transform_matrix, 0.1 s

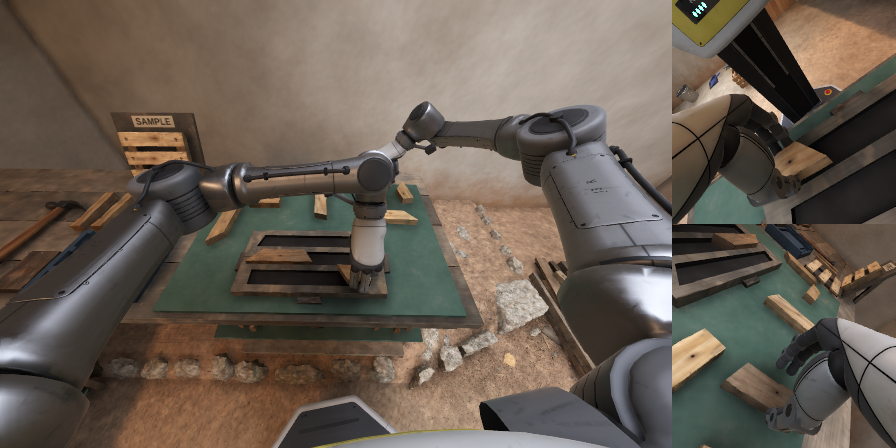R 733 -259 66, 0 0 -100, 4 100 0, 51, tips 13 17 134, 26 84 136, 7 85 136, -11 43 71. L 413 -109 68, 12 -3 -99, 98 -18 12, 34, tips 15 -26 134, 26 -76 135, 7 -76 135, -11 -47 60. Base. Head -9 45. Camera 137 -15 522, 69 -11 -71, -16 -99 0
right matrix: -0.999 0.038 0.000 0.733 0.038 0.999 0.000 -0.259 0.000 0.000 -1.000 0.066; gripper: 0.051; thumb: 0.013 0.017 0.134; index: 0.026 0.084 0.136; middle: 0.007 0.085 0.136; ring: -0.011 0.043 0.071
left matrix: 0.182 0.976 0.120 0.413 0.983 -0.180 -0.025 -0.109 -0.003 0.122 -0.992 0.068; gripper: 0.034; thumb: 0.015 -0.026 0.134; index: 0.026 -0.076 0.135; middle: 0.007 -0.076 0.135; ring: -0.011 -0.047 0.060
base: 0.000 0.000 0.000
head: -0.161 0.791

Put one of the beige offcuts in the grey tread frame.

right matrix: -0.999 0.038 0.000 0.733 0.038 0.999 -0.001 -0.259 0.000 -0.001 -1.000 0.066; ring: -0.011 0.043 0.070
left matrix: 0.182 0.976 0.120 0.415 0.983 -0.180 -0.026 -0.109 -0.003 0.122 -0.992 0.066; gripper: 0.019; thumb: 0.017 -0.061 0.121; index: 0.024 -0.058 0.130; middle: 0.006 -0.058 0.129
